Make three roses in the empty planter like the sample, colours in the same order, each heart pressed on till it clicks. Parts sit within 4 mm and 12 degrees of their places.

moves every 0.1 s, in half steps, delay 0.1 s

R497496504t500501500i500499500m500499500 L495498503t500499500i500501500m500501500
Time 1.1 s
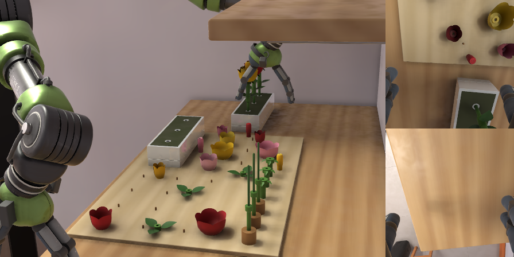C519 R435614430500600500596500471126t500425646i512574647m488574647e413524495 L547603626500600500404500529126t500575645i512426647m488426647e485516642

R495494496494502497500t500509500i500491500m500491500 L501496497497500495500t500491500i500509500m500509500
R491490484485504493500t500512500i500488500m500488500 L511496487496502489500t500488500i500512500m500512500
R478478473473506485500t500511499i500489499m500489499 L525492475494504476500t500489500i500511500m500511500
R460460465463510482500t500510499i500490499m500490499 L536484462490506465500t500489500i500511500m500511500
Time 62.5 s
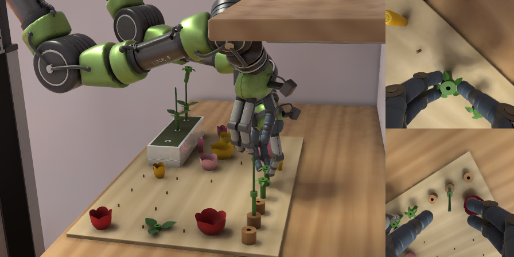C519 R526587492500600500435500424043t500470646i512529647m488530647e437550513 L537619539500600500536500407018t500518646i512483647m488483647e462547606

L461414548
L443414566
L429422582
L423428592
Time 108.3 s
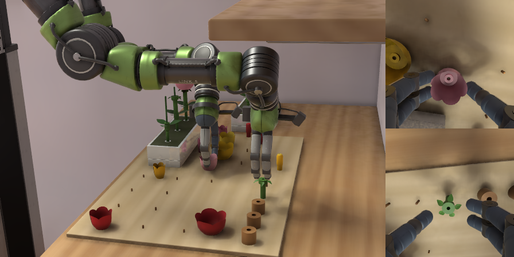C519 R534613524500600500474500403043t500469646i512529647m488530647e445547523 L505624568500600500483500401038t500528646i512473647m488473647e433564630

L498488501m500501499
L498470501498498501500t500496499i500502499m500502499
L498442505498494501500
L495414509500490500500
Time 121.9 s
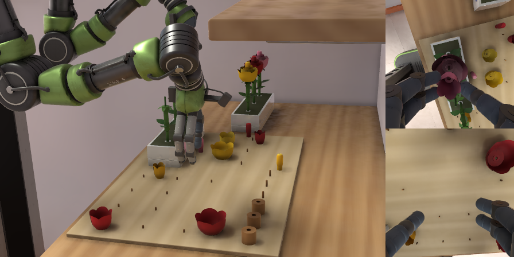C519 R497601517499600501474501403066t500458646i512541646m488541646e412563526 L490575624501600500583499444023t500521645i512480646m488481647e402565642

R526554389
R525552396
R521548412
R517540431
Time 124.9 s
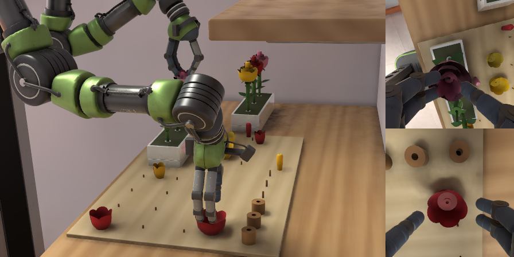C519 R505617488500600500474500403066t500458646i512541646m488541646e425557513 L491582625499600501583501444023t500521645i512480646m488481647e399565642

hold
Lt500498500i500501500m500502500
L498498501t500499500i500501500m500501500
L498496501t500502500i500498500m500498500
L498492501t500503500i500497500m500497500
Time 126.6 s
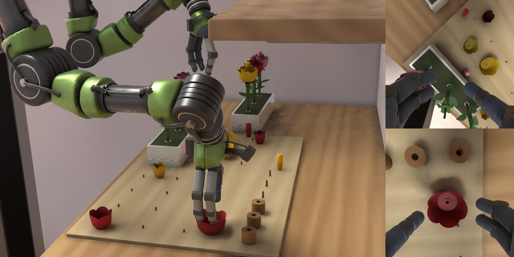C519 R505617489500600500474500403066t500458646i512541646m488541646e425557514 L504579616500600501545501411037t500527646i512474646m488473647e421566640

L503552465498548501500
L497550466500548500500
L489552465499548498500
L485552465499548498500
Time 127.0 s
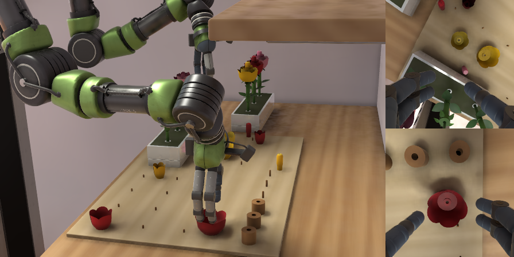C519 R505617488500600500474500403066t500458646i512541646m488541646e425557514 L505590609500600501514501401037t500527646i512474646m488473647e423566639

L482554464498548501500
L481554467500546500500
L483558466498546501500
L484564468500546500500
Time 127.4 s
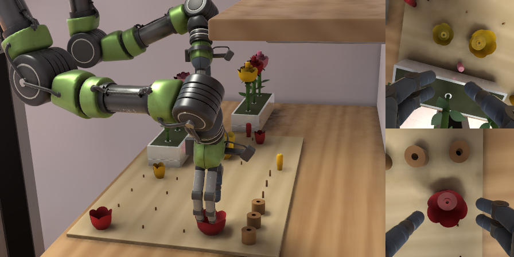C519 R505617488500600500474500403066t500458646i512541646m488541646e425557513 L502598603500600501489501401037t500527646i512474646m488473647e423566639

L487568469500546500500
L489568474500542500500
L493562481497536499500
L496552488497526499500
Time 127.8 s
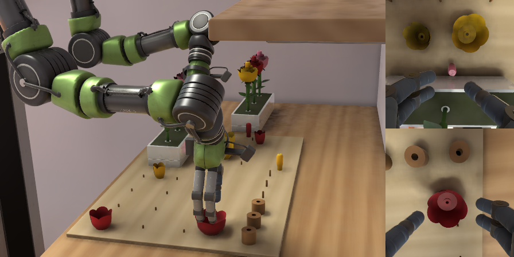C519 R505617488500600500474500403066t500458646i512541646m488541646e425557514 L500610598500600501464501407037t500527646i512474646m488473647e424566638

L497534495498516501500
hold
L498504501500502500500
hold
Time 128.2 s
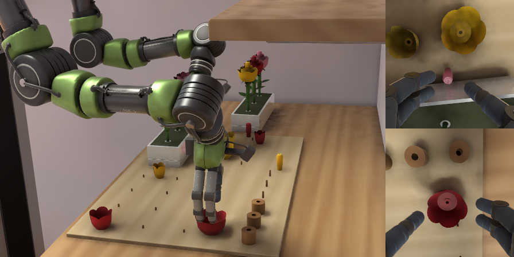C519 R505617488500600500474500403066t500458646i512541646m488541646e425557514 L500615597500600500455500411037t500527646i512474646m488473647e425566638

hold
L496506502t500495500i500505500m500506499
L497514504
L496524504t500495500m500506500
L497530504t500496500i500504500m500504500
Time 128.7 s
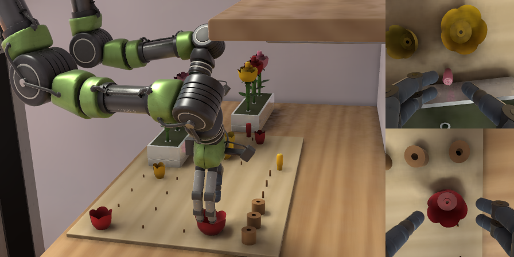C519 R505617488500600500474500403066t500458646i512541646m488541646e425557514 L500617597500600500455500411028t500523646i512478646m488478646e425566638

L496528502t500497499i500502500m500502500
L498520501t500498500i500502500m500502500
Lt500497499m500502499
L498504501t500499500i500501500m500501500
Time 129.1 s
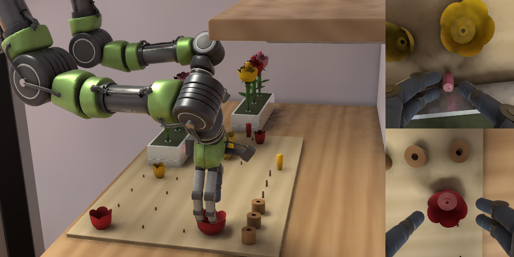C519 R505617488500600500474500403066t500458646i512541646m488541646e425557513 L500621597500600500455500411022t500520645i512480646m488481647e425566638

Lt500498500i500502500m500502500
Lt500501500i500499500m500499500
Li500500501m500500501
hold
Lt500496500i500505500m500505500
Lt500496501i500506500m500506500
Li500506500m500506500
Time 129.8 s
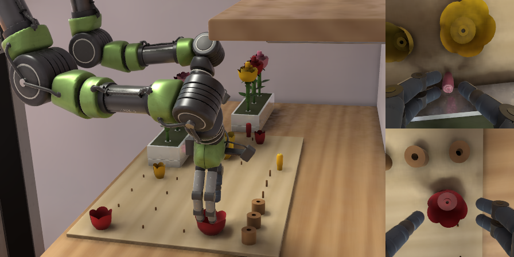C519 R505617488500600500474500403066t500458646i512541646m488541646e425557513 L500622597500600500455500411020t500519645i512482647m488482647e425566638

Lt500496501i500506500m500506500
Lt500495500i500506500m500506500
Lt500494500i500506500m500506500
Lt500498499i500502499m500502499
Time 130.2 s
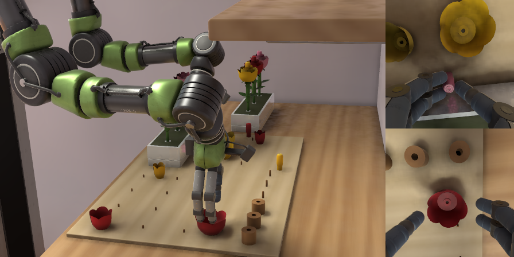C519 R505617488500600500474500403066t500458646i512541646m488541646e425557513 L500622597500600500455500411007t500514646i512489647m488490648e425566638

Lt500495498i500503498m500504498
L498488501
L498470501502498499500
L498442501502490499500
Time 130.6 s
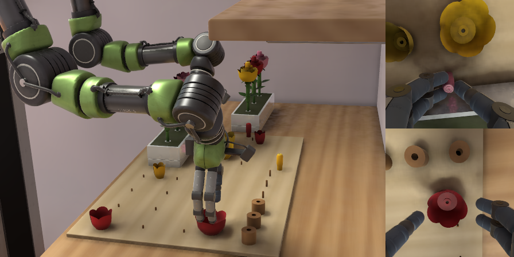C519 R505617488500600500474500403066t500458646i512541646m488541646e425557513 L500622597500600500455500411006t500513646i512490647m488490647e425566638

L496416502500480500500
L497394504500470500500
L495384507500462500500
L494382510500456500500
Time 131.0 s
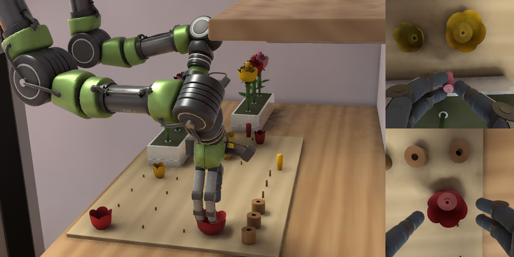C519 R505617488500600500474500403066t500458646i512541646m488541646e425557513 L500609597501600500464501407006t500513646i512490647m488490647e424566638

L493386512500454500500
L492390515500452500500
L491394518500454500500
L487398524500454500500
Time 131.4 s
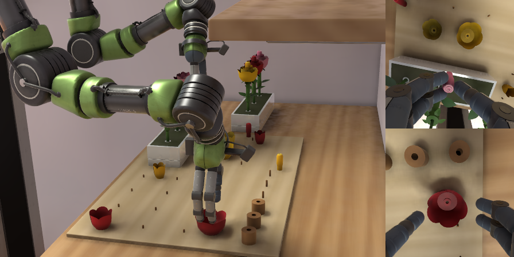C519 R505617488500600500474500403066t500458646i512541646m488541646e425557513 L499589599501600501489501401006t500513646i512490647m488490647e424566638

L485400532498454501500
L481410547500452500500
L475424566500452500500
L467452583500454500500
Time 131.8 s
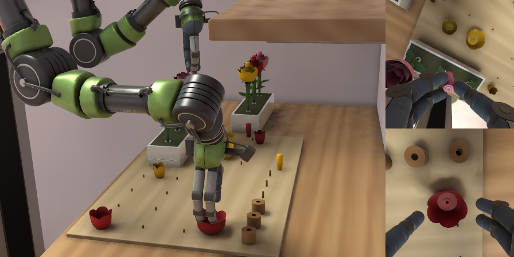C519 R505617488500600500474500403066t500458646i512541646m488541646e425557513 L497572604501600500517500402006t500513646i512490647m488490647e425566638

L464490594500458500500
L465520588500466500500
L473536571500474500500
L481532547503484501500
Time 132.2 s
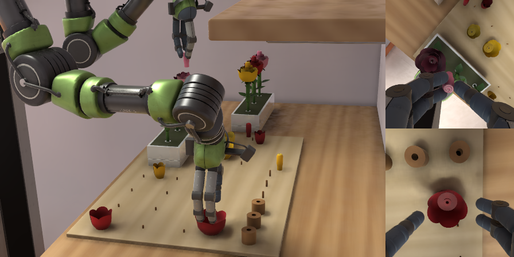C519 R505617489500600500474500403066t500458646i512541646m488541646e425557513 L491569620501600500543499410006t500513646i512490647m488490647e414566640

L489520523503492501500
hold
hold
hold
